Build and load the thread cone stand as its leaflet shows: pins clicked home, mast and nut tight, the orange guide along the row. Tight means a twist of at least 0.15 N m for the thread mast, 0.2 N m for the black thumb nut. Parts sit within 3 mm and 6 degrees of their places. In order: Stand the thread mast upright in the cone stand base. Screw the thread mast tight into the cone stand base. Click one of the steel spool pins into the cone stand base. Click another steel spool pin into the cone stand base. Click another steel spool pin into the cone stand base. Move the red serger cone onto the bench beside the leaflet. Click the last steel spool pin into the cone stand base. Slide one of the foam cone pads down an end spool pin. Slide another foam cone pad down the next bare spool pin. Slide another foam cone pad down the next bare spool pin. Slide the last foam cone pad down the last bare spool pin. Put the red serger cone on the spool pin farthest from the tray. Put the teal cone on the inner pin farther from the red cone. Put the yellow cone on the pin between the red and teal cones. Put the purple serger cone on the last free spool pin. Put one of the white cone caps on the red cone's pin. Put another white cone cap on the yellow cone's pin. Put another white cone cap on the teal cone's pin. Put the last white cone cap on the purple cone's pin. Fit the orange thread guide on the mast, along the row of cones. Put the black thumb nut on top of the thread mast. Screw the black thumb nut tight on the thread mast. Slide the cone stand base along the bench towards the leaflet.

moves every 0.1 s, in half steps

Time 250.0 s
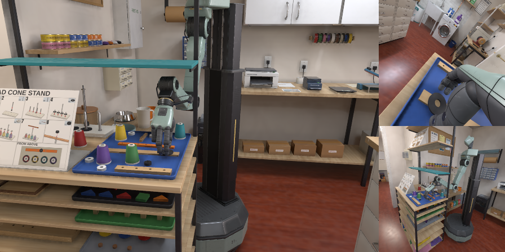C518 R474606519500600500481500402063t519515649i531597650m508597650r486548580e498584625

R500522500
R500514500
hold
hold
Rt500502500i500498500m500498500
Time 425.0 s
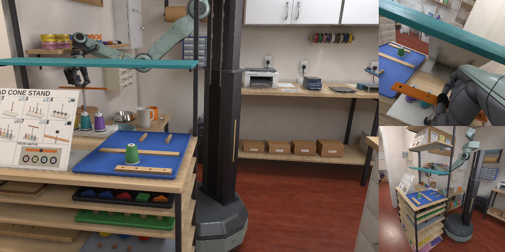C518 R366562606525597493474500404010t523535628i524577630m508551586r487548576e435535653

R500498502500522500500t501510497i502491497m500500496r500500497
R500498502500552500500m500500496r500500497
R502498504500570500500m500500496r500501497
R502498504500576500500t501508498m500500496r500501497
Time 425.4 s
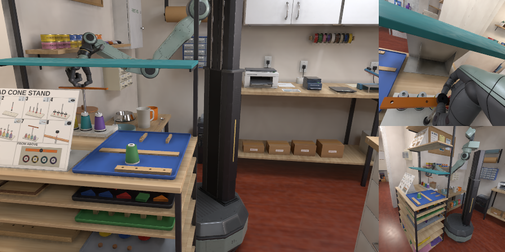C518 R366561606521596484437500422009t522536628i524577631m508552580r487549571e444544654

R502500502500576500500t501506498i500493497m500500496r500501497
R502500502500576500500t501504498i500494497m500501497r500501497
R504500502502576500500t501503499i500496498
R504500502502576500500t501502499i500497498m500502499r499502499
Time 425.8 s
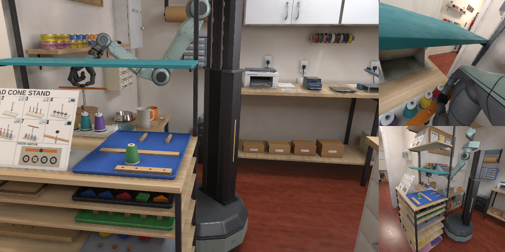C518 R366561606508596475404500471011t522535628i523577631m508553577r487550568e457553652

R504500500502576500500m500501500
R504500500502576500500m500500502r500500501
R502500500502576500500r500499502
R502500500502576500500m500500501r500500501
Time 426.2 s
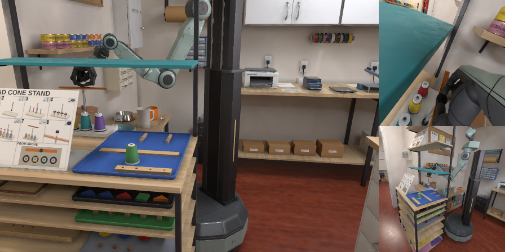C518 R366561607493596474404501529011t522535628i523576630m508553578r486550569e465556646

R504502498502576500500t500501500i500499500
R502502496502576500500t500501500i500501500m500500499r500501499
R500500498502534500500t500499500
R498500500502470498500i500501500r500500499
